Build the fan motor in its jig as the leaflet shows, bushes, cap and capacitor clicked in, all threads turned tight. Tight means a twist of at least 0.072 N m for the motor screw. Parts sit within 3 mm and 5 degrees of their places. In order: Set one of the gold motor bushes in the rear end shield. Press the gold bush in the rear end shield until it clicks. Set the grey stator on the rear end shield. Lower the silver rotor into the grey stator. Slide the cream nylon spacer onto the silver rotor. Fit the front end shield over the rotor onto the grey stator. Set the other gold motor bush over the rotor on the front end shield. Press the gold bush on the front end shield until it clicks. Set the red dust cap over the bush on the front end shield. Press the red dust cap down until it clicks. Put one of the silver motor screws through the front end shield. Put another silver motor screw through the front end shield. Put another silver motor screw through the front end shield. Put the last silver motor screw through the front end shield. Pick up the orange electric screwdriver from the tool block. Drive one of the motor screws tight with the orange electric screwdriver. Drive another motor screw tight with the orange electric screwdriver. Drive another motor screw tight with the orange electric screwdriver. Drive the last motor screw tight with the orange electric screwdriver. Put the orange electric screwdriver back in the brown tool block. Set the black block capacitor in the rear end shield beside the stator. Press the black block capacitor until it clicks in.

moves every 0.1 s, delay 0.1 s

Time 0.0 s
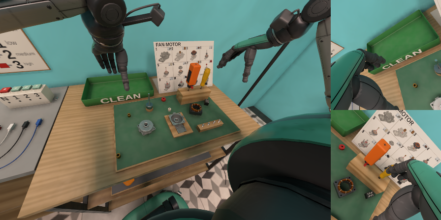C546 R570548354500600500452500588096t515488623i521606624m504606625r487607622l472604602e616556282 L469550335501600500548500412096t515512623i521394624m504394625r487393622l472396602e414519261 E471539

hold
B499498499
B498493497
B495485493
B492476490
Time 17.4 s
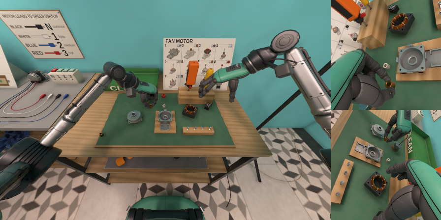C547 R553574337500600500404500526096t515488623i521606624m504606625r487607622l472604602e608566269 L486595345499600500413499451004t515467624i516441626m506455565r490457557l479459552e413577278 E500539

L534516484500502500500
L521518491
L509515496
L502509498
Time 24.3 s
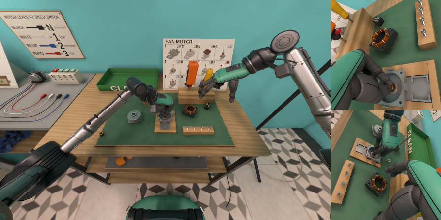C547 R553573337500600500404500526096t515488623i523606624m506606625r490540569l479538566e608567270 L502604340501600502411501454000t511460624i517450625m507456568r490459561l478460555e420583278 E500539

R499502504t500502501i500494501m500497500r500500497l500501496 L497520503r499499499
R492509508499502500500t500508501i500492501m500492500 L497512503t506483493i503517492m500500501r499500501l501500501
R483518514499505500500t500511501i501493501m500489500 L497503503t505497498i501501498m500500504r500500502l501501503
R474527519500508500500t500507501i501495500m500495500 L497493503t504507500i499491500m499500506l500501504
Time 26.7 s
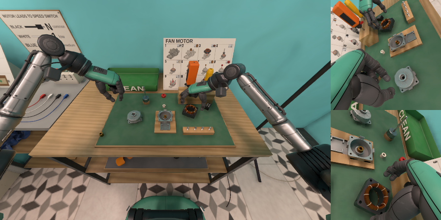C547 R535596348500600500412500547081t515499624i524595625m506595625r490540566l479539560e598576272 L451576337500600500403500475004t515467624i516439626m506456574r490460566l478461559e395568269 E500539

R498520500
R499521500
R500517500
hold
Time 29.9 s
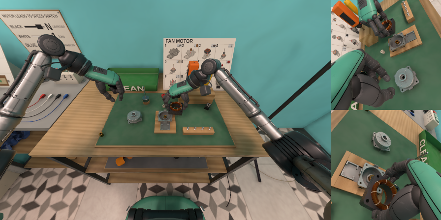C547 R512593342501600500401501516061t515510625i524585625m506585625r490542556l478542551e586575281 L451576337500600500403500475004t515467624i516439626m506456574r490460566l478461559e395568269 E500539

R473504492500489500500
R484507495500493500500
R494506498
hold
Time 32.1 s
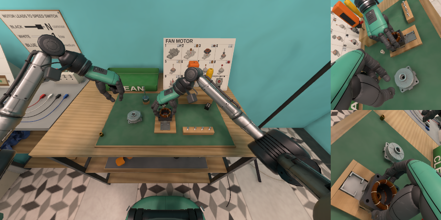C547 R502602340500600500400500500062t515508624i524586625m506586625r489542556l478542551e578577283 L451576337500600500403500475004t515467624i516439626m506456574r490460566l478461559e395568269 E500539

Rt500499500i500502500m500502500
Rt500498500i500502500m500502500
Rt500495500i500505500m500505500r500499501l500499501
Ri500504500m500504500r501497503
Rm500502500r500499506l501498505
Rr500499505l501499504
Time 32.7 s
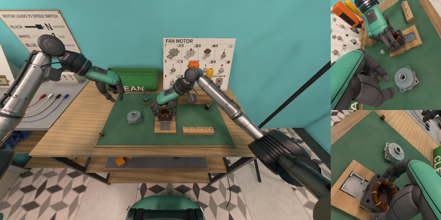C547 R502602340500600500400500500073t515503625i524591625m506591625r490540558l478541552e578577283 L451577337500600500403500475004t515467624i516439626m506456574r490460566l478461559e395568269 E500539

Rl501499506
Rr500500502
Rr500500502l500499503
Rr500500502l500500502
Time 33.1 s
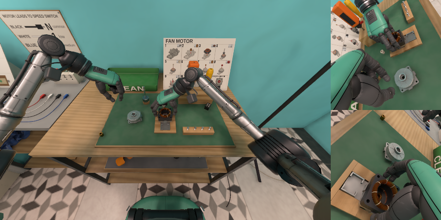C547 R502602340500600500400500500074t515502624i524591625m506591625r490540563l479539558e578577283 L451576337500600500403500475004t515467624i516439626m506456574r490460566l478461559e395568269 E500539

Rr500500502
Rr500500502
R500494500 L504500505t500504500i499496500
R500485500 L510500514
R502477500 L518500525501499500500
R506474500500502500500 L524501534
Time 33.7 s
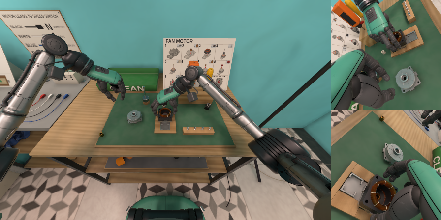C547 R502600340500600500400500500074t515502624i524591625m506591625r490540566l478539560e578577284 L452577338500600500403500475007t515468624i515437626m506456574r490460566l478461559e397568271 E500539

R517473499500504500500 L528501539500498500500
R531472498500506500500 L529501541500498500500
R545473497500507500500 L529501540501498500500
R552476497500507500500 L528502538
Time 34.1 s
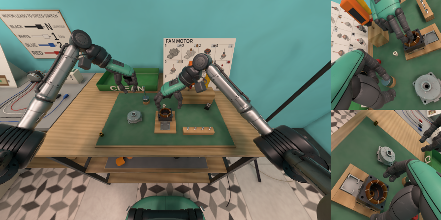C547 R508588339500600500400500505074t515502624i524591625m506591625r490540566l478539560e583573284 L463577354500600499404500473010t515470624i515436626m506456574r490460566l478461559e409565283 E500539

R556480496500507500500 L523502532501498501500
R557483497499508500500 L517501525
R556487497499508500500 L510501516501499500500
R554490497499508500500 L505500507
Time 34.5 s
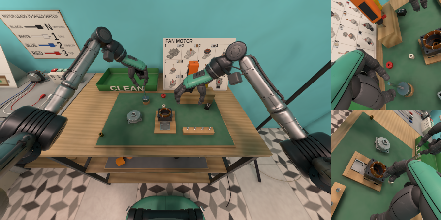C547 R530580338500600501401500516074t515502624i524591625m506591625r490540566l478539560e596571278 L472578367499600499404499471010t515470624i515436626m506456574r490460566l478461559e420560292 E500539

R547492496500506500500
R537495497500505499500
R523498498499503499500 L499500500
R510499500
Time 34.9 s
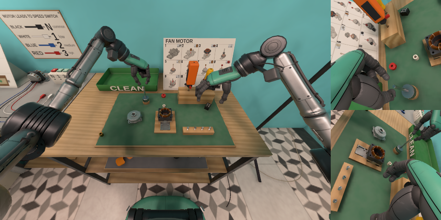C547 R549576337500600501403499525074t515502624i524591625m506591625r490540566l478539560e606569269 L474579369499600500404499471010t515470624i515436626m506456574r490460566l478461559e422559293 E500539

hold
hold
hold
L500506499
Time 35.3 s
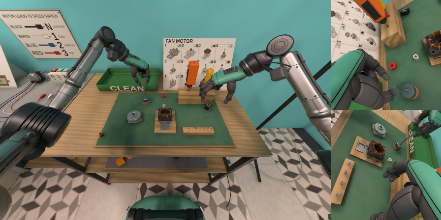C547 R552576337500600500403500526074t515502624i524591625m506591625r490540566l478539560e607568269 L474579369500600500404499471010t515470624i515436626m506456574r490460566l478461559e422559293 E500539

L500512499
R500500500 L500517500
L500516500501500499500
L500516500
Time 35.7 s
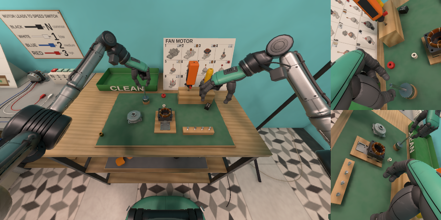C547 R552576337500600500403500526074t515502624i524591625m506591625r490540566l478539560e607568269 L474583369500600500404499471010t515470624i515436626m506456574r490460566l478461559e422561292 E500539

L500513500
L500508500
hold
hold
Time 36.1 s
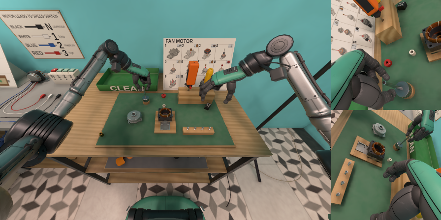C547 R552576337500600500403500526074t515502624i524591625m506591625r490540566l478539560e607568269 L474588369500600500404501471010t515470624i515436626m506456574r490460566l478461559e422564291 E500539

Lt500496500i500504500
Lt501494500i501506500
Lt500494500i501507500
Lt500495500i501507500
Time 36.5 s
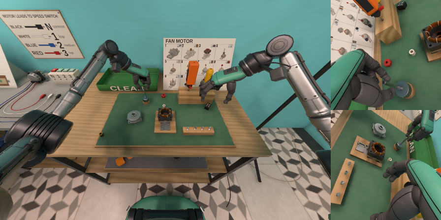C547 R552576337500600500403500526074t515502624i524591625m506591625r490540566l478539560e607568269 L474588369500600500404500471003t515466625i516440626m506456574r490460566l478461559e422564291 E500539

Lt500495500i501506500
Lt500495500
Lt500496499i501507498
Lt500493497i501510496m501500497r500500497l501500498
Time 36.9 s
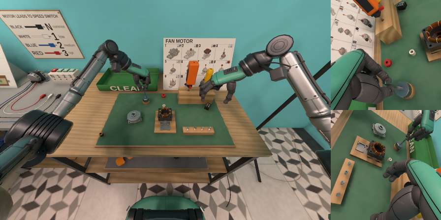C547 R552576337500600500403500526074t515502624i524591625m506591625r490540566l478539560e607568269 L474588369500600500404501471000t515463625i516443627m506456574r490460566l478461559e422564291 E500539

Lt501493497
Lt501489497i502511497m500500497r500500497l501500497
Lm500500497r500500497
Lm500500497r500500497l500500498
